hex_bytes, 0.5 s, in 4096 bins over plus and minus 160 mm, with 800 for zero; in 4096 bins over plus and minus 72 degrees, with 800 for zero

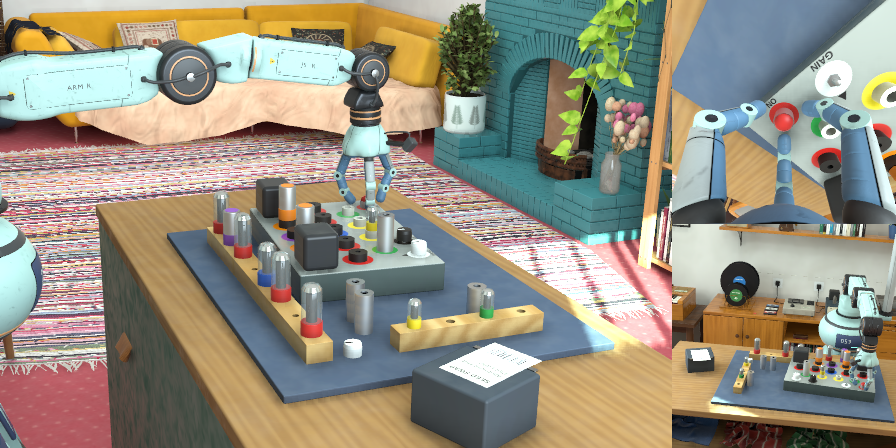R 68 567 1918, 4 100 1, -81 4 -58, 47, tips 0 -32 146, 28 15 146, -27 16 146. Base. Camera 646, 0 31 95, 100 -1 0

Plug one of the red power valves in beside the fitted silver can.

910901545800800800AAD800800800800800800800800800800800800
